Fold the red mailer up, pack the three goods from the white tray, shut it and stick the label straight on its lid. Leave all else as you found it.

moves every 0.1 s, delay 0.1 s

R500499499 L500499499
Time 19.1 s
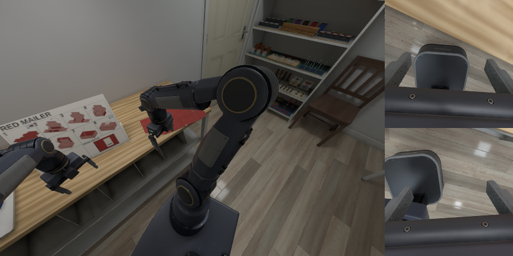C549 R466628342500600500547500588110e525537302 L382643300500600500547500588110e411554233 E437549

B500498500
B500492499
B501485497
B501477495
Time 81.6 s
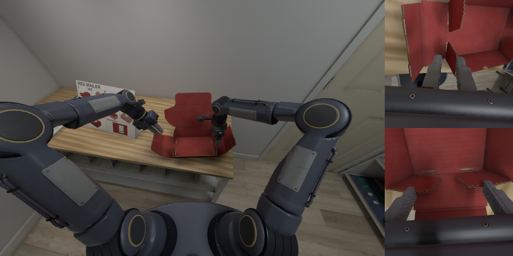C549 R531648359500600501495499600100e580559306 L455632357548588501588452501021e415546286 E500549

L458519498500499484491
L476533498500499484500
L496545499500500486500
L514549500500500491500
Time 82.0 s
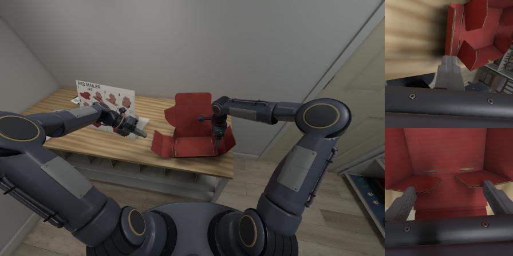C549 R531648359500600501495500600100e580559306 L437641356568573502573432502000e403555289 E500549

L524544500
L518526500
L507509500
hold
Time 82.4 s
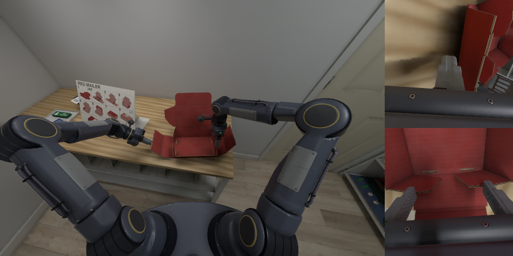C549 R531648359500600501495499600100e580559306 L444658356574568502567426502000e399565298 E500549

hold
hold
hold
L501499499
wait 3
L512496500
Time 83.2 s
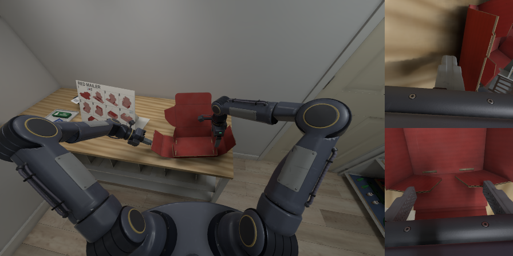C549 R531648359500600501495499600100e580559306 L444658356573568502568427502000e399565298 E500549

L522492501500500501510
L524486501500500505508
L519483500500500510540
L518484500500500514540
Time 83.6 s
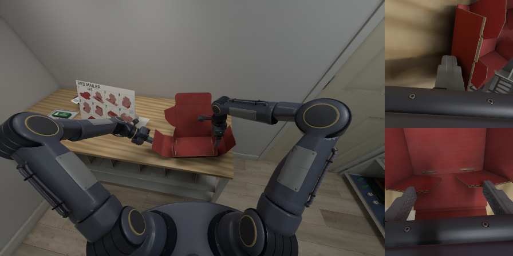C549 R531648359500600501495499600100e580559306 L451655357571570502570429502000e402561298 E500549

R501509498499500500480 L519487499499500516540
R501510498500500500500 L521488500499500515540
R500512499502501500460 L523489500500500514540
R500514498503501500500 L524491500500500513539
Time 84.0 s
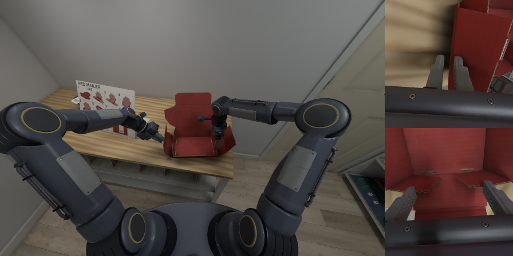C549 R531648360500600501495499600099e580559306 L459649357555584501584445503021e413552295 E500549

R500517497503500500460 L526494500500500511500
R500518497504500501460 L527499500500500510500
R500518496504500501467 L526503500500500509495
R501514496503501500500 L519505500500501507500
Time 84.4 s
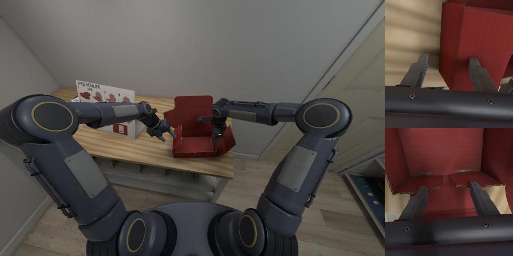C549 R531650360500600506495494600054e580559305 L470647357539592502592461503060e424548296 E500549

L512506500499501504491
L509508500499500502500
L508508500500500502500
L506509500500500503500
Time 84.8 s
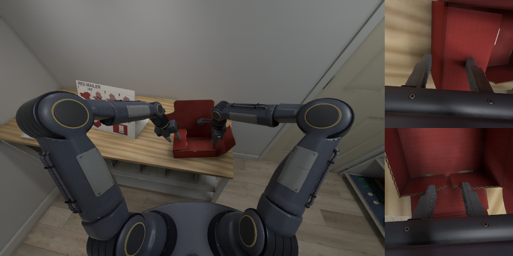C549 R531651359500600507496493600038e580558305 L476649357532595501595468503051e430548299 E500549

L502511500500500505495
L500511499500500506500
L498511499500500507494
L497512499500500508500
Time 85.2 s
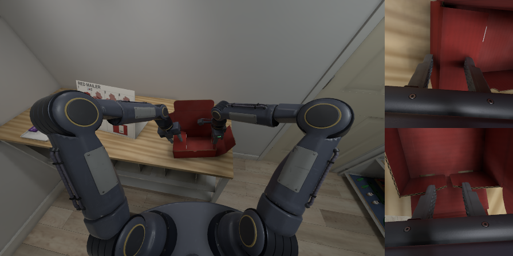C549 R531651359500600507496493600038e580558305 L478653358526596501596474503046e434549302 E500549

L496511499499500508492
L496509499499500508500
L496508499499500508490
L495507499500500508500
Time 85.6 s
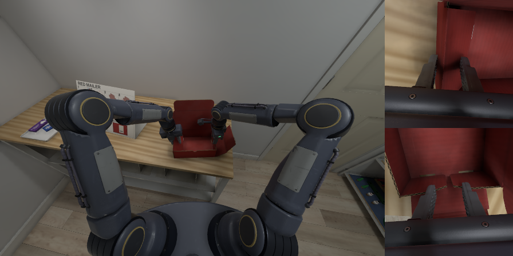C549 R531651359500600507496493600038e580558305 L476657358515599501599485503033e439549304 E500549

L496507499501500507500
L496507502507500506500
L496507504513499504500
L496507506517499503500
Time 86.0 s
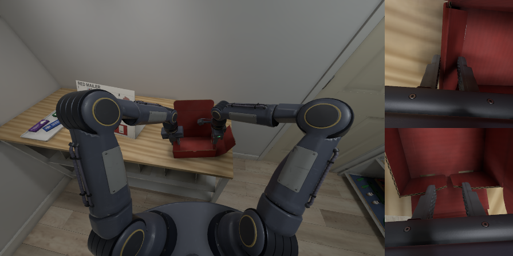C549 R530651359500600507496493600038e580558305 L475659358505600505600495502025e444549303 E500549

L496508506518499503500
L496507507518499503500
L496507506518499503500
L497506506517500503500
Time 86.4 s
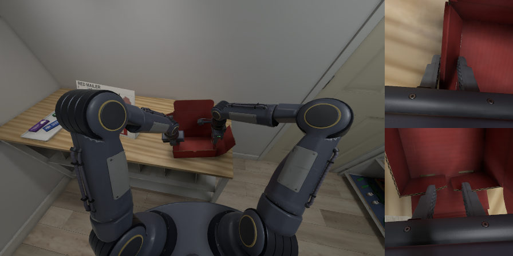C549 R530651359500600507496493600038e580558306 L475661360502595530600497502025e452545298 E500549

R501509501 L496506506516500504475
R501502501 L494505504510499503500
R501494501 L492506502504499501500
R500486500
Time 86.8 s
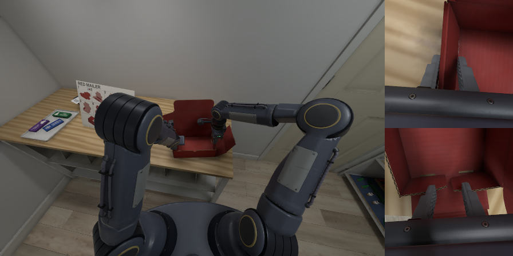C549 R530651359500600507496493600038e579558305 L475662362500587550600499502025e471545292 E500549

R499482499 L495503499
R499487499
hold
hold
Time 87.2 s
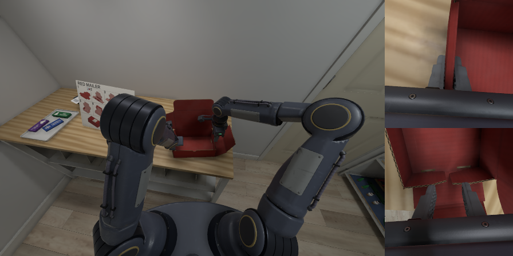C549 R531645359500600508496492600038e580556302 L473663362499586550600499502010e472546292 E500549

hold
hold
R500499499
hold
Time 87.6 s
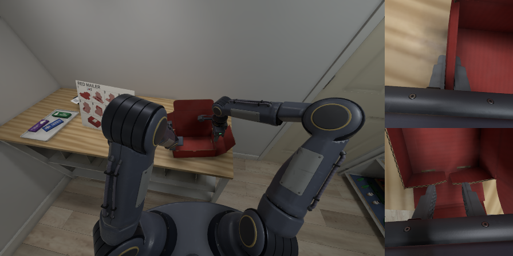C549 R531645359500600508496492600038e580556302 L473664362499587550600500503009e473546292 E500549

hold
hold
R499500499
R501495498 L500501499500500500507
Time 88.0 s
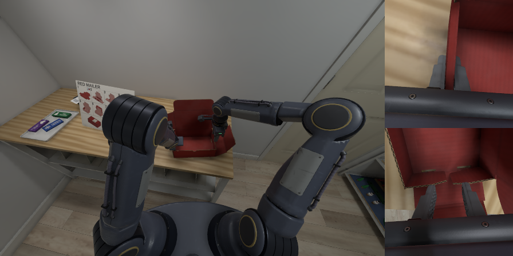C549 R531645359500600508496492600038e580556301 L473664362499587550600500503008e473546292 E500549

R505479496498503501500e507496491 L500502499
R509468495497507503497 L499504499
R511472496495511505500 L499507499
R510480497493514507500 L499510499
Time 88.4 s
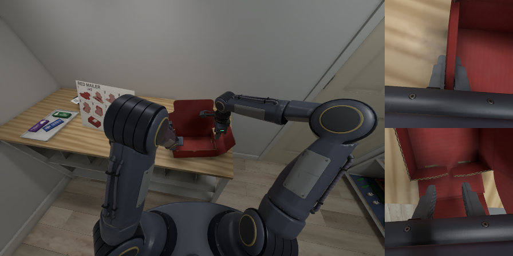C549 R533638358498600506501494600038e582554298 L473664362499586550600500503009e474546292 E500549

R510485498492516507500 L499512499
R511486498492516507497 L499513499
R512488499492516507500 L499514500
R513490500492516507497 L499514500
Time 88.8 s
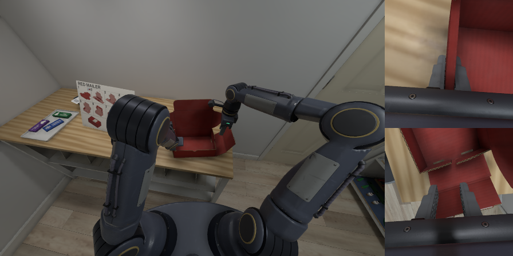C549 R538630357488599497524506597032e585553295 L473665362499587550600500503009e474547293 E500549

R514493501492516507500 L499515500
R516495501492516507497 L499517500
R517497502492516507500 L499518500
R517499503492515507497 L499518500
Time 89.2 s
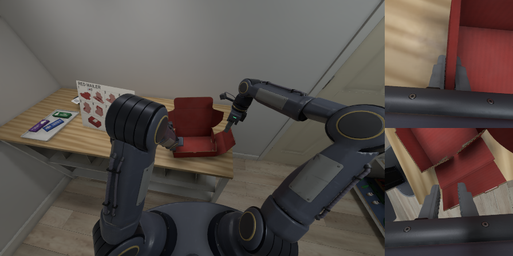C549 R544627358475596490545521587026e588554293 L473666362499587549600500503009e473547295 E500549

R517501503492515507500 L499518501
R518501503492516507497
R518501503492516507500
R517501504493515506497
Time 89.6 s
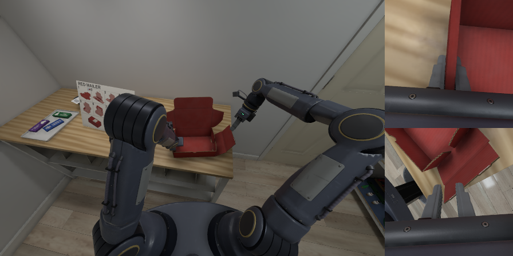C549 R552627359462591486561536571020e592557293 L473666362499588548600500503009e472547295 E500549

R515503503493515506500
R513505503492516507497 L499517501503500500510
R511508502492516507500 L499517501503500500504
R508510502492516507497 L499516501
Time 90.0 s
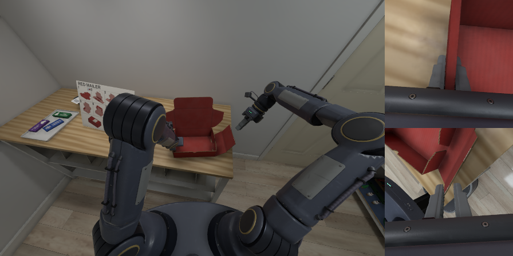C549 R559628360449585486571550550014e596559293 L473666362499588548600500503009e472547295 E500549

R505513501492516507500 L499513501
R502515501493515507497 L499509501
R500516500493515507500 L499505501
R498518499492516507497 L498503502504499500497
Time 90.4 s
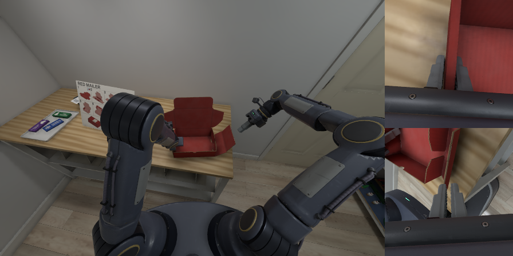C549 R562634360438578490574562526005e600562292 L473666362499588547600500503013e471546295 E500549

R496522499493515506500e511510500
R491527499495512505500e511513503 L499504501503500501497
R483536499497506502500
R480539498
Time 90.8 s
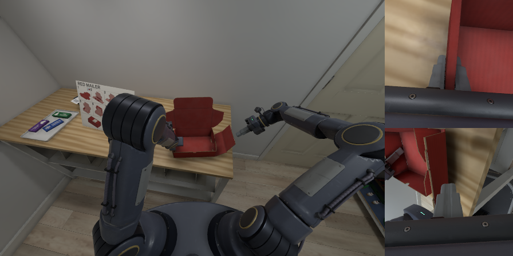C549 R561644360429571497571571504000e604567292 L473665362499587549600500503009e472546294 E500549

R487523498
R496506499501500500500
hold
hold
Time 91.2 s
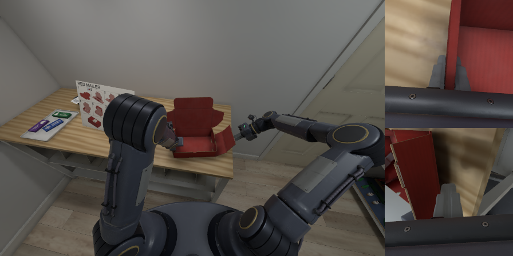C549 R555655360429570497570571502000e605571295 L473665362499587549600500503009e472546293 E500549

R500499499 L499502501502500500495
L499500501502500500495
L499498501502500500495
L499496500
hold
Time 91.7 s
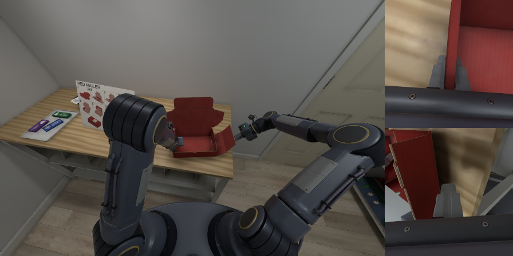C549 R556655359429570498570571502000e605571295 L473665362499587549600500502009e472546293 E500549

hold
hold
hold
hold
hold
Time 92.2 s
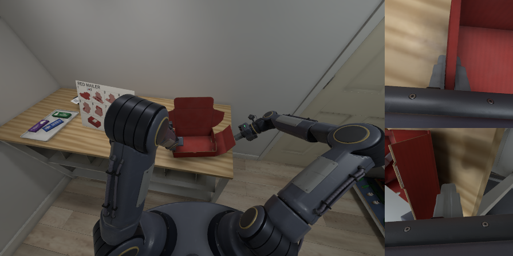C549 R556655359429570498570571502000e605571295 L473664362498587550600500503009e473546292 E500549

hold
L498499499
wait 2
L499500499
hold
L499500499501500499507
hold
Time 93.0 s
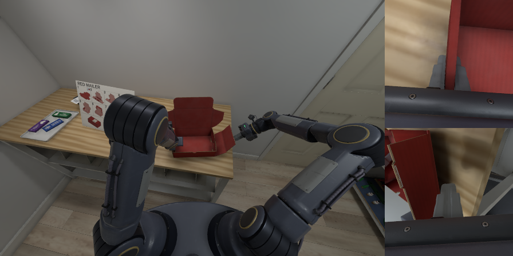C549 R556655359429570498570571502000e605571295 L473664362498587550600500503009e473546292 E500549

L499501499
L499504499
L499507499500499500500
L499509499
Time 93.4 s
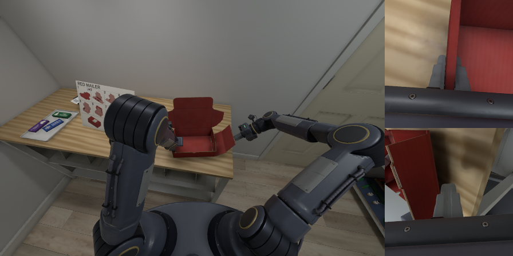C549 R556655359429570498570571502000e605571295 L473665362499587550600500503009e473546293 E500549

L499511499
L499512499
L499514499
L499516498
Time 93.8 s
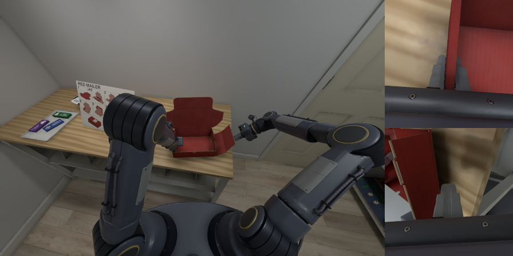C549 R556655360429570498570571502000e605571296 L473665362499587549600500503009e472547294 E500549

L499517499
L499519499
L499520499
hold
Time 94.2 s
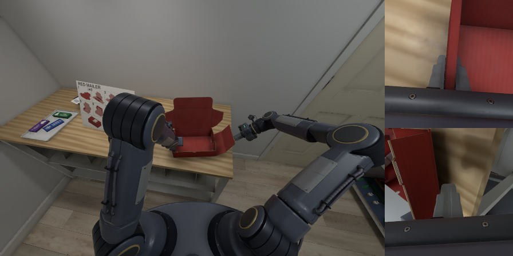C549 R556655360429570498570571502000e605572296 L473666363499588548600500503009e471547296 E500549

hold
hold
hold
hold
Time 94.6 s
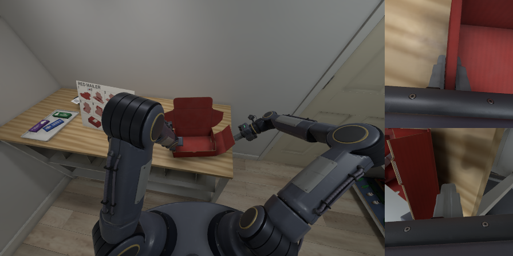C549 R556655360429570498570571502000e605572296 L473666363499588547600500503009e471547296 E500549

L499519499504500500510
L499519499504500500504
hold
hold
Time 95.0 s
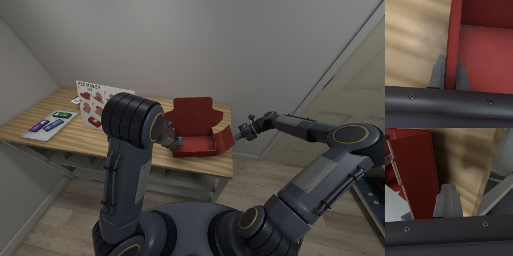C549 R556655360429570498570571502000e605571296 L473666362499588547600500503009e470547296 E500549

hold
hold
hold
hold
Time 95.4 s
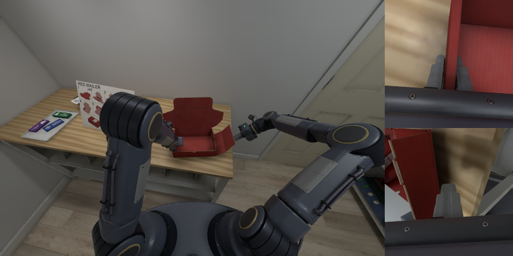C549 R555655360429570498570571502000e605571296 L473666362499588547600499503013e470547296 E500549

L498514500
L498509500
L498505500
L498501500504500501497
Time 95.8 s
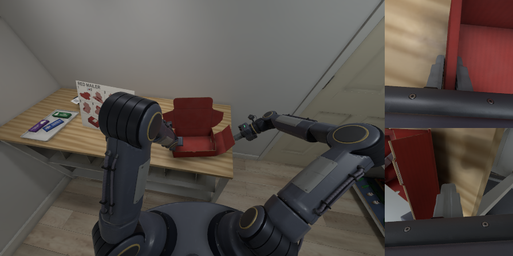C549 R555655360429570498570571502000e605571296 L473666362499588547600499503013e469547295 E500549

L498501499
hold
L499503498502500501497
hold
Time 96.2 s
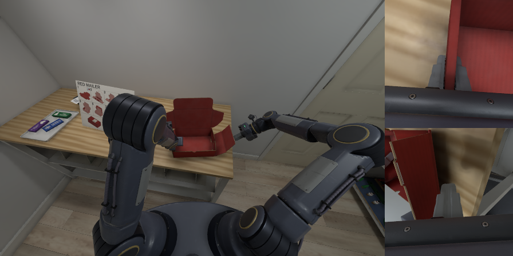C549 R556655359429570498570571502000e605571295 L473665362499587549600499503010e472547293 E500549

hold
L499503498501500500500
hold
L499503499
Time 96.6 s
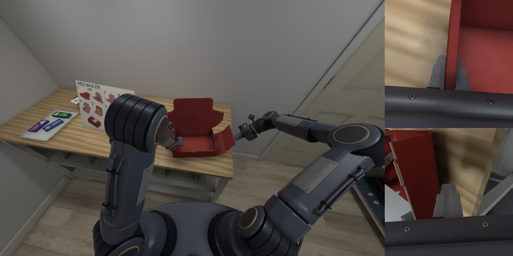C549 R556655359429570498570571502000e605571295 L473665362499587549600500503009e473547293 E500549

hold
hold
R489495499500500497506 L499503499502500500495
R480491499500500494540 L499503499502500500495
R477489499500500489540 L499503499501500500495
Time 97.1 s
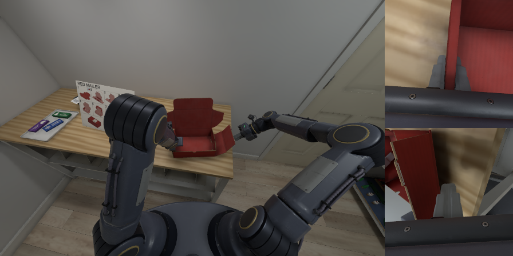C549 R554654359430571498571570502000e604570295 L472665362499587549600500503009e472547293 E500549

R480488499501500485540
R480487498501500484540
R478488498501500485540 L499503499
R475491499501500487529
